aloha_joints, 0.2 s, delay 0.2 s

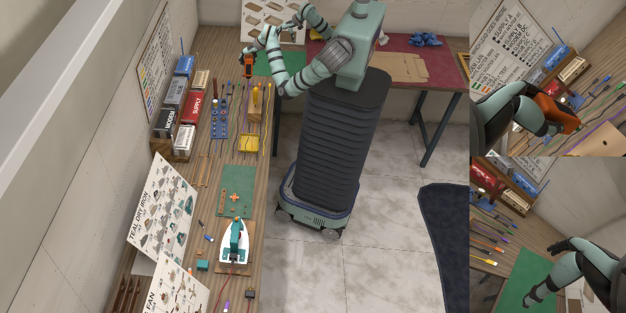R joints 10 19 -6 132 57 -126 64, 393 -238 272, 0 1 -100, 100 0 0, 81, tips 13 -10 103, 20 89 104, 5 90 105. L joints 34 2 -26 105 41 -141 105, 473 74 287, 0 0 -100, -93 -38 0, 36, tips 13 -12 105, 19 -61 105, 5 -61 105. Torso joints 400. Base. Camera -249 1649 1487, 31 -60 -74, -90 -44 -1
[0.590, 0.035, -0.452, 1.830, 0.719, -2.469, 1.830, 0.45, 0.013, -0.012, 0.105, 0.019, -0.061, 0.105, 0.005, -0.061, 0.105, 0.170, 0.336, -0.100, 2.305, 0.996, -2.198, 1.114, 1.00, 0.013, -0.010, 0.103, 0.020, 0.089, 0.104, 0.005, 0.090, 0.105, 0.400, 0.000, 0.000, 0.000]

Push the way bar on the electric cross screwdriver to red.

[0.588, 0.036, -0.448, 1.835, 0.722, -2.471, 1.827, 0.27, 0.015, -0.039, 0.099, 0.018, -0.047, 0.102, 0.004, -0.047, 0.101, 0.172, 0.333, -0.105, 2.307, 0.993, -2.203, 1.118, 1.00, 0.013, -0.010, 0.103, 0.020, 0.089, 0.104, 0.005, 0.090, 0.105, 0.400, -0.007, 0.050, 0.023]
